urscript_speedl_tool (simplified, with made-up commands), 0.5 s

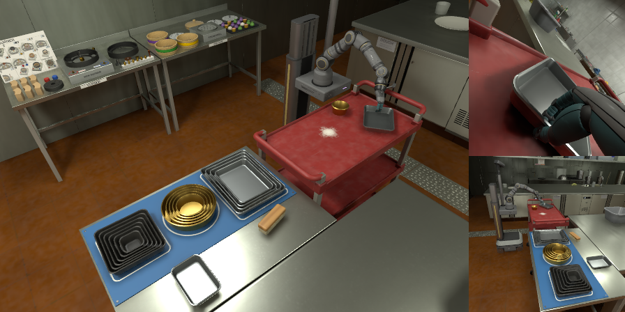R 786 1111 1627, -3 99 -10, -29 -11 -95, 0, tips 13 29 105, 17 39 98, 4 40 96. Base. Camera 1990, -3 66 75, 100 5 0

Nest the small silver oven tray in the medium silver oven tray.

speedl(in_tool([0.001, 0.008, -0.088, -0.17, 0.00, 0.00]), a=5)
rq_move(255)
set_thumb([0.000, 0.003, 0.000])
set_index([0.000, 0.000, 0.000])
set_middle([0.000, 0.000, 0.000])
set_base([0.000, 0.000, 0.000])
